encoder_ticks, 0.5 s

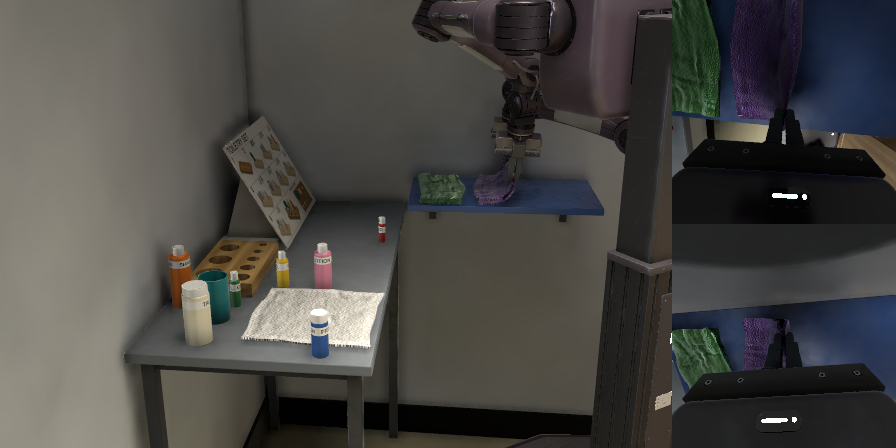R joints 16 4 -17 90 11 -93 41, 559 -164 148, 21 -7 -98, -58 -81 -7, 4. L joints 92 1 -119 98 -58 -15 150, 403 -55 149, 21 -7 -98, -58 -81 -6, 5. Torso joints 867. Base. Camera -1112 1231 688, 85 -43 -32, -46 -89 -2
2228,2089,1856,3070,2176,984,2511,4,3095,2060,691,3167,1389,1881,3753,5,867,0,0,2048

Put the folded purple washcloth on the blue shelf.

2203,2100,1862,3053,2174,1015,2504,0,3047,2036,678,3127,1416,1864,3740,6,867,0,0,2048
